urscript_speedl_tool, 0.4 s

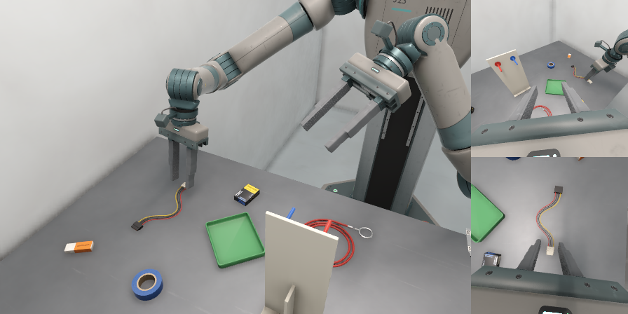R -173 622 708, -14 97 -19, -80 0 60, 46. L 145 395 568, -74 58 -34, -48 -10 87, 64. Camera 664, -3 62 79, 100 5 0

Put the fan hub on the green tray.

speedl(in_tool([-0.008, 0.004, 0.021, 0.01, 0.00, -0.02]), a=5) # right
rq_move(164) # right
speedl(in_tool([0.000, 0.000, 0.000, 0.00, 0.00, 0.00]), a=5) # left
rq_move(128) # left
